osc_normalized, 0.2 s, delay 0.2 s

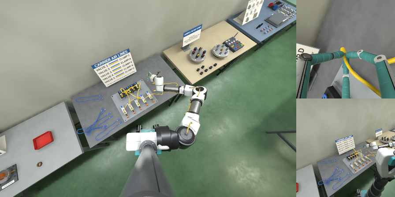R 715 -40 107, 64 31 -70, -64 -30 -71, 2, tips 0 -11 199, 5 4 199, -4 4 199. Base. Head -2 69. Camera 33 -10 1140, 36 -1 -93, -4 -100 0

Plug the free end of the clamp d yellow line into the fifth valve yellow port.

[-0.077, 0.114, 0.135, -0.090, 0.212, 0.010, 0.79, 0.000, 0.006, -0.003, -0.006, -0.003, -0.003, 0.007, -0.003, -0.006, 0.000, 0.000, 0.000, 0.000, 0.000]
